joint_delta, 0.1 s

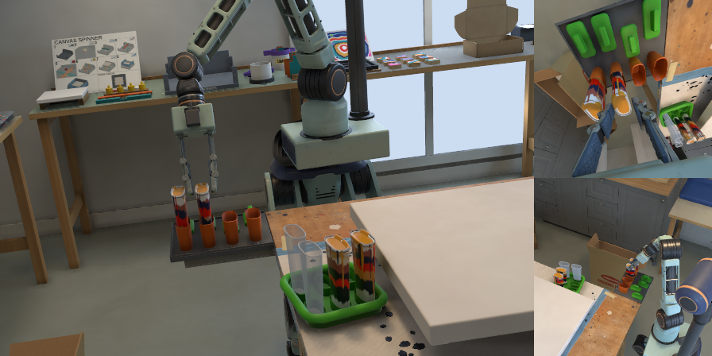R joints 47 19 -18 117 52 42 -99, 360 -380 147, 50 -3 -87, 6 100 0, 40. Torso joints 247. Base. Camera 1758 -414 632, -94 13 -33, 17 98 -10

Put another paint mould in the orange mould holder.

R482473488486460522553500 B500500500
